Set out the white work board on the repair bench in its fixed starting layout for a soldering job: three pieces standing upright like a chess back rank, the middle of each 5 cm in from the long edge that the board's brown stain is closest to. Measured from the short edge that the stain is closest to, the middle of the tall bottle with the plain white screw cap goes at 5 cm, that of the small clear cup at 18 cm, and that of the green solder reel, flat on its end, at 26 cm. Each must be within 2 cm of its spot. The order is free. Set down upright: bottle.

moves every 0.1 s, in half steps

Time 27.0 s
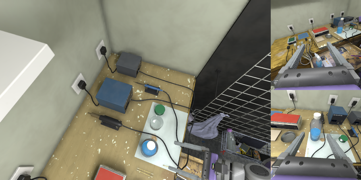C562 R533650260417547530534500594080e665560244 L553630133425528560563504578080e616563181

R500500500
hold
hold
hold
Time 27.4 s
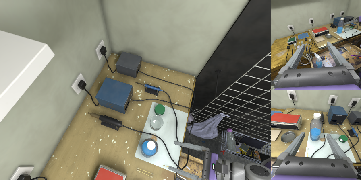C562 R533650260417547530534500594080e665560244 L553630133425528559563504578080e616563181

hold
hold
hold
hold
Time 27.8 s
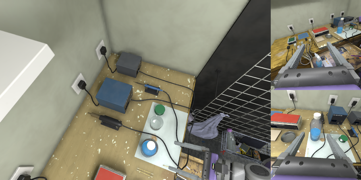C562 R533650260417547530534500594080e665560244 L553630133425528559563504578080e616563181

done
